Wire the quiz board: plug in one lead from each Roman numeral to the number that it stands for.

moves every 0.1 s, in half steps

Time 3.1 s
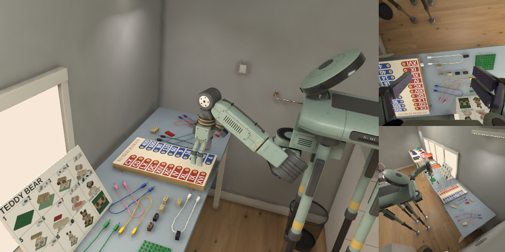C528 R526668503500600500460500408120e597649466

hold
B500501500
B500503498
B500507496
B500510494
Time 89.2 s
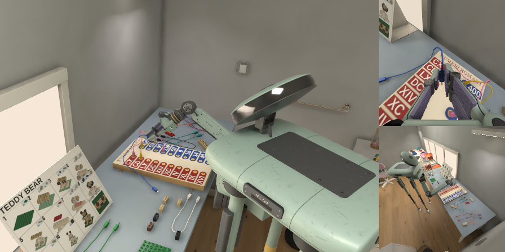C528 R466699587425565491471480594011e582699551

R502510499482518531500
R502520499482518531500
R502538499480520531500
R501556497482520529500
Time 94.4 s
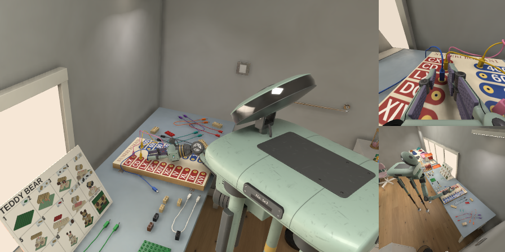C528 R469727587404528503504500600026e589742527

R541454496496504489500
R550434491492508480500
R541416485489510472500
R522414476486512469500
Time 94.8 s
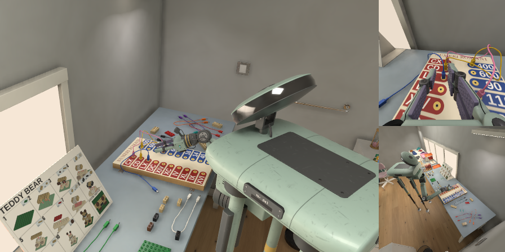C528 R477713585410543507510506599026e598729532

R507422469485512467500
R499436463485512467500
R495452458487512466500
R496470453487512466500
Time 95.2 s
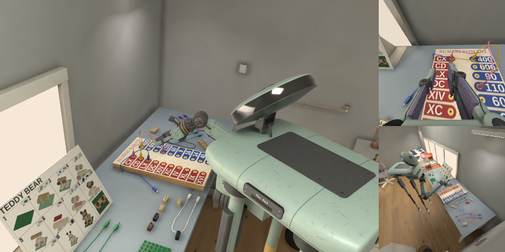C528 R477700576424565509522511597026e600703542

R497484451485514467500
R497492451485514467500
R495496451485512467500
R495498451485512467500
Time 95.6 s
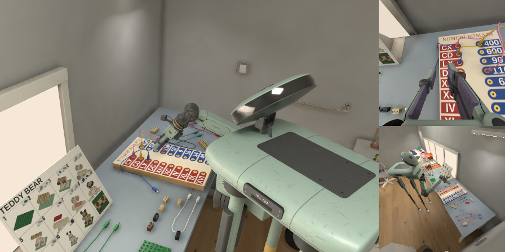C528 R476699566443582508534515593026e595684546

R495498451485512467500
R495498451487512466500
R495498451487512466500
R495498451485514465500
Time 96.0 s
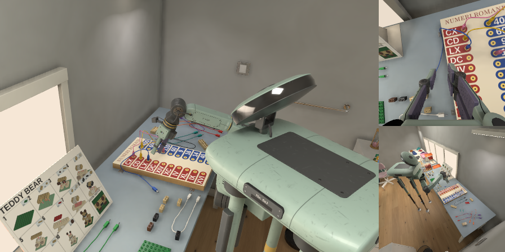C528 R475698555465594504546513588026e585669550

R496504453485514467500
R496516453485512467500
R496538455485512467500
R496556459485512467500
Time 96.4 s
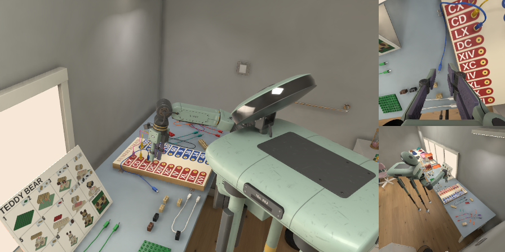C528 R475704546489599495558510581026e572660551

R496572466487512464500
R496580474487512466500
R497580482486512469500
R496576489487512471500
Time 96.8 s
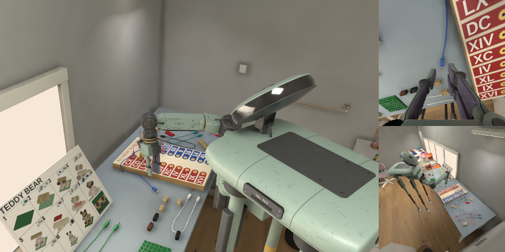C528 R474720540513598485566503575026e558662553

R496560495492508480500
R499540498497504490500
R502520499
R500510500500500500500
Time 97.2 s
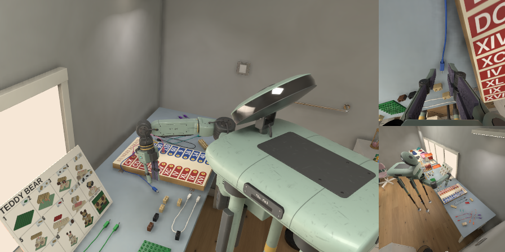C528 R474728540519596482568500573026e552666555

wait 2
R500500500
hold
R500502500
R502518499500504500500
R504540501500506500500e504526505
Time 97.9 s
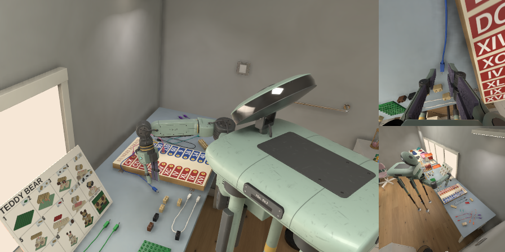C528 R474729540519596482569500572026e552667555

R503546501501506502500
R500538500
R500524500
R500514500
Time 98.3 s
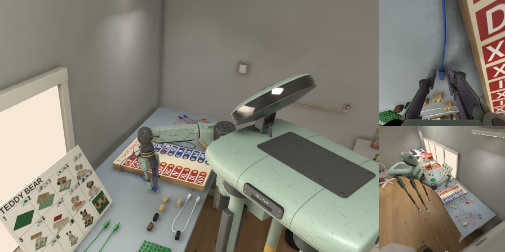C528 R474737540518597481571500570026e553671556

hold
R500502500
R500502500500500500474
hold
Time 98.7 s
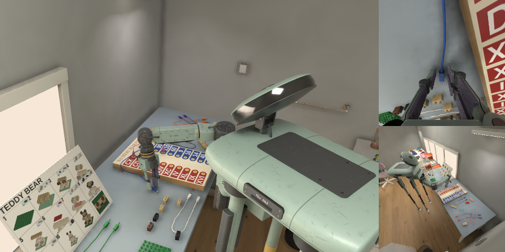C528 R474738540518597482571500570025e553672556

hold
hold
hold
hold
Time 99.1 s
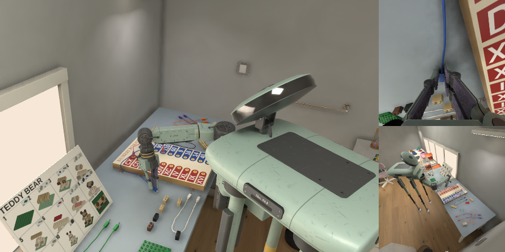C528 R474738540518597482571500570011e553672556

hold
hold
hold
R500490500
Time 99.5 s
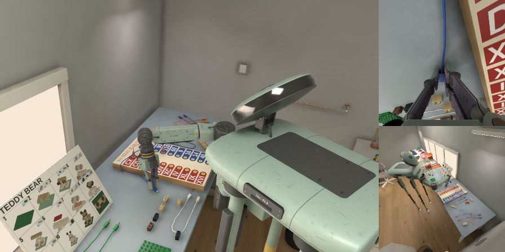C528 R474738540518597482571500570011e553672556

R500474500
R501452504503494510500
R504434507504488520500
R509422514505484528500
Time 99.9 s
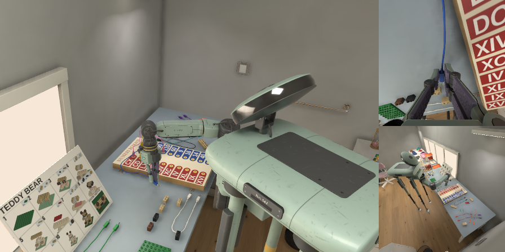C528 R474727541510598485567505575011e557668555

R512414526506482532500
R516412537506482534500
R516414545506482532500
R517420555506480534500
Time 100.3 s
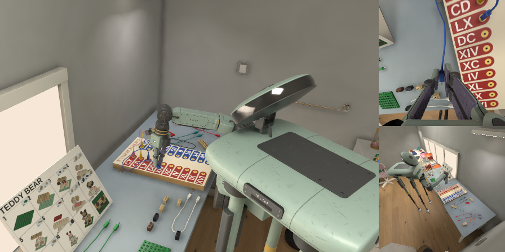C528 R478708549487599489553516583011e573664552

R518432559506480534500
R520448563506480534500
R520468563506480534500
R520486563506480534500
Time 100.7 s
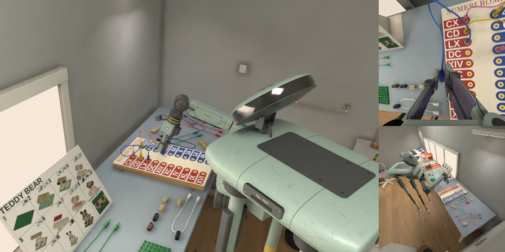C528 R482698562465593490535523591011e585671550

R522496562506482534500
R520500563507482536500
R520504563507480536500
R520504563506480534500
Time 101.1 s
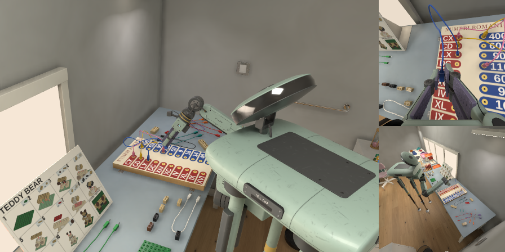C528 R486698576444582488515525596011e593686547

R518504564506482534500
R518504566507482536500
R518506566509480535500
R518504564508480533500
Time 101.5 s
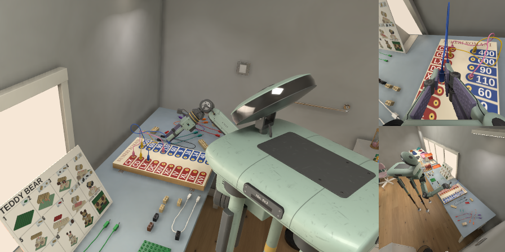C528 R491699589427566482496521598011e594699546

R517506562506480534500
R517514560507480536500
R516526558507482536500
R513544548508482533500
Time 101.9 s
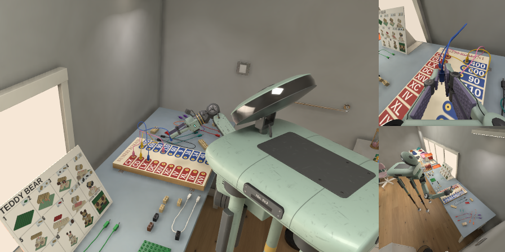C528 R494703602416547474477513596011e589709546

R510560539508482533500
R506572525508482533500
R503572518505482530500
R500558508505488522500
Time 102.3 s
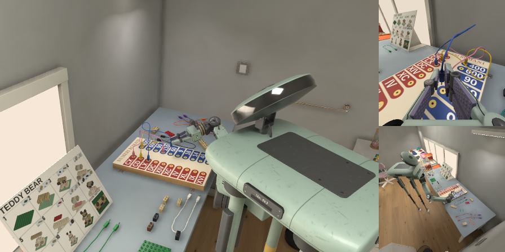C528 R496718607411528464463502593011e581719546

R501542504504494511500
R500522500
R500512500
hold
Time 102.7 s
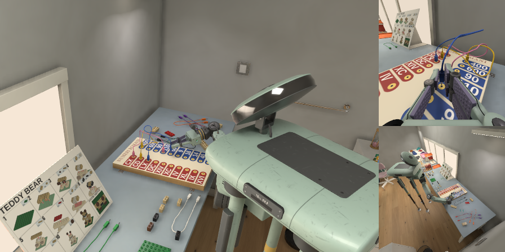C528 R495722607411526463462500592011e579722545

hold
hold
hold
hold
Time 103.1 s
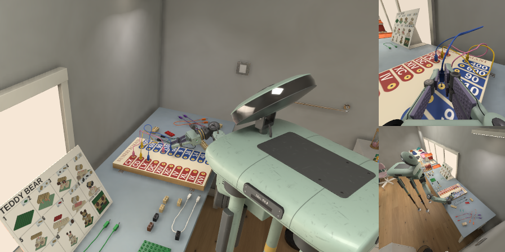C528 R495722607411526463462500592011e579722545

hold
R500504500499500503500
R499508498497500505500
R499512498
R500512500
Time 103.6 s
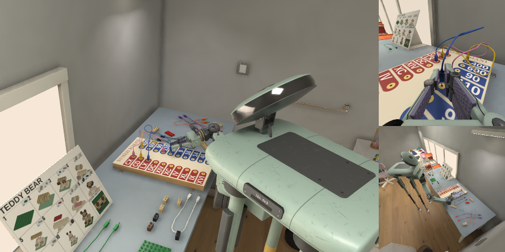C528 R495724607410524463462500592011e578723545

R500510500
R500512500501500497500
R500514500
R499514498
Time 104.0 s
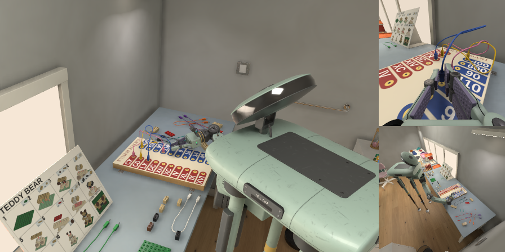C528 R495726607410525463462500593011e578724545

R499514498501498497500
R497514499501498496500
R497516499
R497520499501500496500
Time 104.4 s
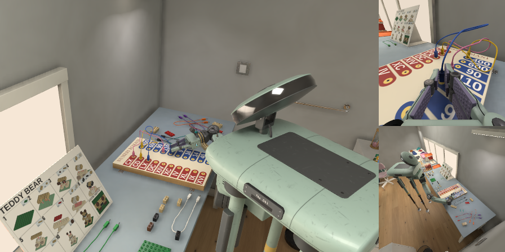C528 R495728607411526463461499592011e578724545

R497520499501500496500
R497522499500500494500
R497526499
R497532499500500492500
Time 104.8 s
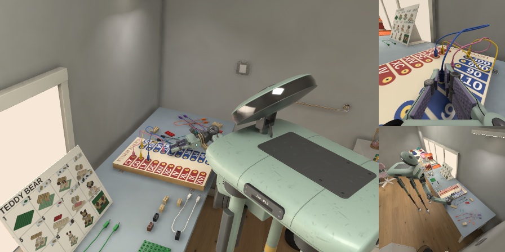C528 R495728607411526463462499592011e578724544

R495536497501500489500
R495542497
R495546497501498489500
R499504503500500500500
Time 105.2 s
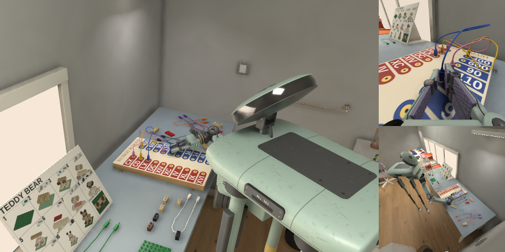C528 R495729607411526464462498593011e578724544

R498504501497500497500
hold
R498504501499500498500
hold
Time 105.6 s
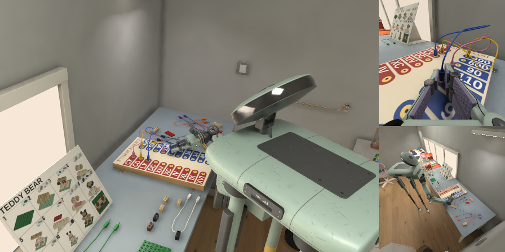C528 R495729607411527463462499592011e578724544

hold
R497504499
R499504498499500498500
hold
hold
R500500500500500500500
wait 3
